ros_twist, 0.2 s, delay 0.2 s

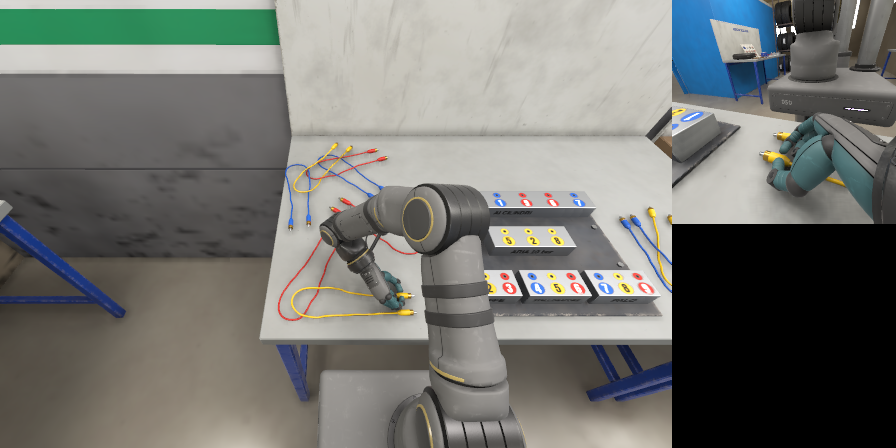R 339 6 8, 1 -75 -67, -100 -1 0, 3, tips 15 26 91, 15 47 92, 6 37 63. Base. Head 0 50. Camera 17 159 651, 64 0 -77, 0 -100 0

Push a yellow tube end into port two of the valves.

twist: {linear: {x: 0.001, y: 0.000, z: 0.069}, angular: {x: 0.00, y: 0.00, z: 0.00}}
gripper: {position: 0.000}
thumb: {thumb_x: 0.000, thumb_y: 0.000, thumb_z: 0.000}
index: {index_x: 0.000, index_y: 0.000, index_z: 0.000}
middle: {middle_x: 0.000, middle_y: 0.000, middle_z: -0.012}
cmd_vel: {linear: {x: 0.000, y: 0.000}, angular: {z: 0.00}}
head: {pan: 0.00, tilt: 0.00}
